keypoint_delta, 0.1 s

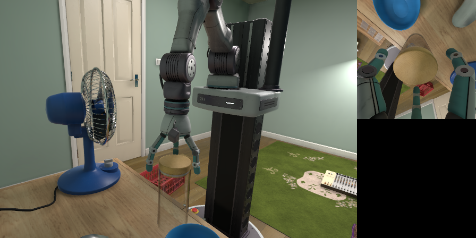R -1 221 463, 0 100 0, -84 0 53, 116, tips 0 -63 123, 56 32 123, -58 33 123. Camera 402, 1 23 97, 100 -4 0

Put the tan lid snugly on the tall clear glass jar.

R502484504499499489491501494t500498500i501501500m501500500
